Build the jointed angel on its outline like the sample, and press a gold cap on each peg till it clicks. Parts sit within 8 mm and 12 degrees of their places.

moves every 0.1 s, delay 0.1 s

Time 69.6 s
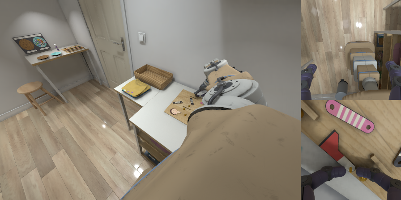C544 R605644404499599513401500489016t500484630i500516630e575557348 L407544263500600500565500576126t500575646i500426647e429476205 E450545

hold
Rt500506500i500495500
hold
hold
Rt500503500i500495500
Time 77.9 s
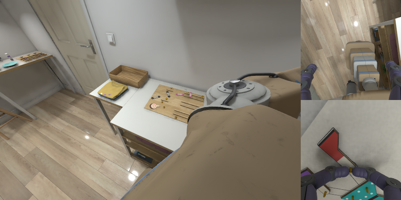C544 R642642327513599504468500595008t500487630i500511630e614525300 L407544263500600500565500576126t500575646i500426647e429476206 E450545

Rt500496500i500505500
hold
R500498499t500496500i500504500
R500492499
R498486500
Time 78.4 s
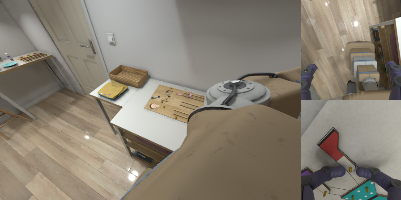C544 R642642327513599504468500595020t500481630i500518630e614524299 L407544263500600500565500576126t500575646i500426647e429476206 E450545

R489482505500500501500
R478482511
R466487518
R457493523500500501500
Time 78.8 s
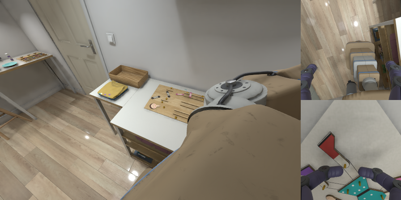C544 R636635331513599504468500595024t500479630i500520630e611518301 L407544263500600500565500576126t500575646i500426647e429476206 E450545

R453497526
R453499526500501502500
R453499526
R453499526500500502500
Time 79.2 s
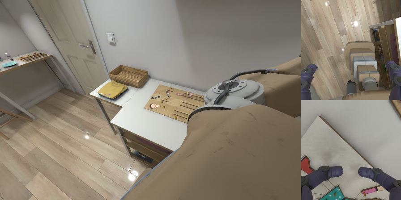C544 R616634342511599504468500595024t500479630i500520630e609518310 L407544263500600500565500576126t500575646i500426647e429476206 E450545

R453499525499500502500
R454499525
R454498525500500502500
R454498525500500502500
